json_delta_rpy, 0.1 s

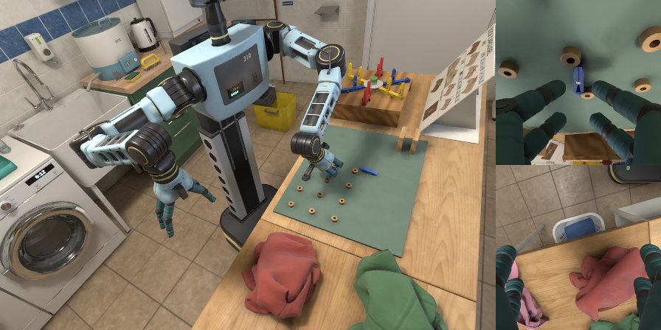R 361 -442 257, 0 0 -100, 0 100 0, 112, tips 19 -66 131, 19 66 131, -19 66 131, -19 -66 131. L 443 48 61, 1 53 -85, -100 2 0, 23, tips 18 20 131, 19 -20 131, -19 -20 131, -19 20 131. Base. Camera 840 -543 776, -62 40 -68, 68 71 -19

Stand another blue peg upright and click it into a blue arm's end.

{"left": {"position": {"x": -0.5, "y": 4.9, "z": -6.1}, "rotation": {"roll": -0.2, "pitch": 0.3, "yaw": -0.3}}}
